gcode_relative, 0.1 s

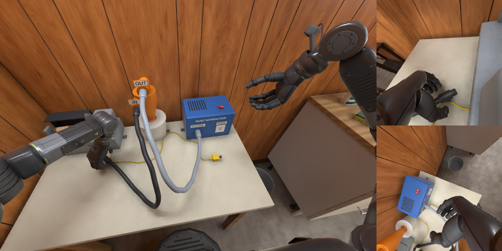R 449 -288 1191, 37 81 -45, 3 -50 -87, 46, tips 15 16 124, 21 77 125, 4 78 125, -13 78 122, -28 80 109. L 496 315 869, 27 -2 -96, 69 -69 21, 47, tips 15 -15 124, 21 -79 125, 4 -76 125, -12 -77 121, -28 -82 109. Base. Head -9 46. Camera 73 -14 1464, 68 -11 -72, -16 -99 0

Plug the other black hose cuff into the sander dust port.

T1 G91 G1 X0.0 Y0.0 Z0.0 A0.0 B0.0 C0.0 S46.4
T2 G91 G1 X-0.2 Y0.7 Z-7.2 A0.0 B0.0 C0.0 S41.7
T2 M100 (index) 0.0 1.1 0.0
T2 M100 (middle) 0.0 1.4 -0.1
T2 M100 (little) 0.0 1.0 -0.1
